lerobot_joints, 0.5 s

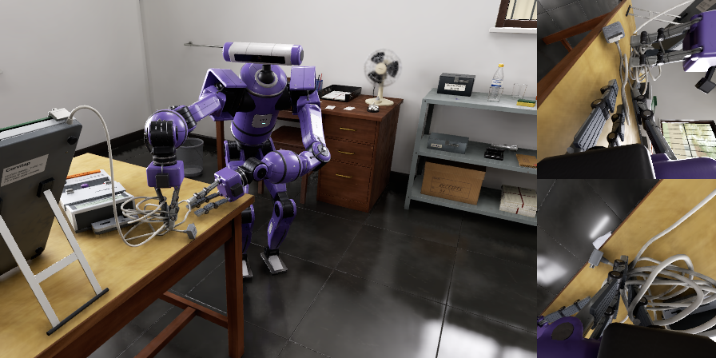R joints 107 63 -37 36 64 -96 6, 789 -469 819, 10 -2 -99, -21 -98 0, 8. L joints 95 13 -50 72 -127 24 -94, 688 -385 804, 37 -90 -25, 10 -23 97, 22. Torso joints 235. Camera 1815 -473 1376, -88 26 -40, 28 96 1
{"right_j1.pos": 107.2, "right_j2.pos": 63.3, "right_j3.pos": -37.3, "right_j4.pos": 36.5, "right_j5.pos": 64.1, "right_j6.pos": -95.6, "right_j7.pos": 5.6, "right_grip.pos": 6, "left_j1.pos": 94.7, "left_j2.pos": 13.5, "left_j3.pos": -49.7, "left_j4.pos": 71.9, "left_j5.pos": -127.0, "left_j6.pos": 24.5, "left_j7.pos": -94.4, "left_grip.pos": 17, "t1.pos": 235.0}

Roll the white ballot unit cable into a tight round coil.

{"right_j1.pos": 107.2, "right_j2.pos": 63.3, "right_j3.pos": -37.4, "right_j4.pos": 36.5, "right_j5.pos": 64.0, "right_j6.pos": -95.7, "right_j7.pos": 5.6, "right_grip.pos": 4, "left_j1.pos": 93.6, "left_j2.pos": 14.9, "left_j3.pos": -49.4, "left_j4.pos": 74.5, "left_j5.pos": -127.2, "left_j6.pos": 25.2, "left_j7.pos": -94.1, "left_grip.pos": 17, "t1.pos": 235.0}
